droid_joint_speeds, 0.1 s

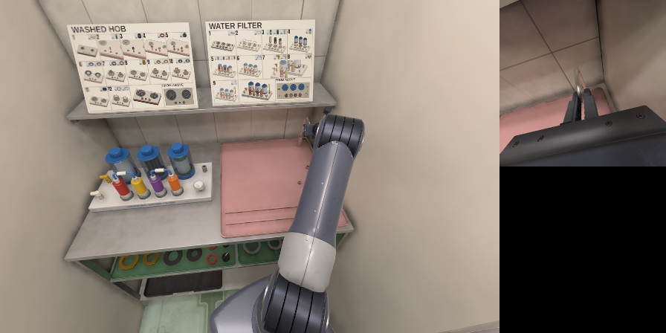R joints 47 62 53 79 25 -91, 653 -505 180, 83 -29 -47, -33 -94 0, 8. Torso joints 509. Base. Camera 15 117 738, 64 -30 -70, -43 -90 0

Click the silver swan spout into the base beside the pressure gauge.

[0.00, -0.18, -0.03, -0.41, 0.05, 0.45, 1.00, 0.000, 0.000, 0.000, 0.00]
